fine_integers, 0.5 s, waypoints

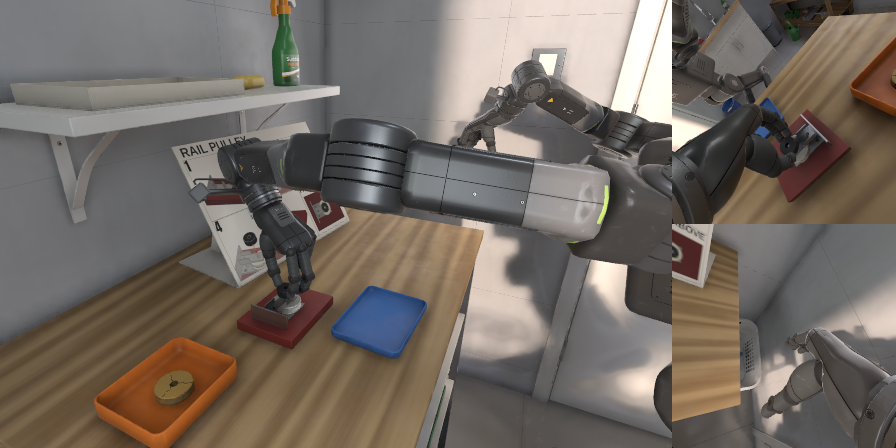R 566 -84 184, 0 0 -100, 100 0 0, 96, tips 15 -12 123, 21 106 124, 4 106 125, -13 107 122, -28 104 102. L 435 520 66, 0 -1 -100, 95 31 0, 25, tips 15 -28 124, 24 -68 125, 6 -67 125, -10 -43 56, -22 -42 51. Base. Camera -93 742 419, 79 -48 -39, -52 -86 0
56594,-8426,18418,22211,22214,-46,9600,1496,-1204,12306,2111,10564,12424,396,10632,12533,-1254,10668,12163,-2815,10436,10223,43510,52026,6640,18412,25373,-131,2452,1518,-2806,12386,2421,-6784,12526,624,-6731,12524,-1041,-4256,5571,-2203,-4211,5073,0,0,0

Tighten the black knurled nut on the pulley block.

56630,-8450,18378,22222,22218,-51,9600,1492,-1200,12307,2112,10562,12425,393,10631,12533,-1256,10666,12164,-2816,10434,10224,43445,51959,7166,13624,28312,-36,3355,1545,-2192,12409,2443,-7371,12542,627,-7339,12537,-1052,-4217,5662,-2182,-4161,5167,3,-4,-3
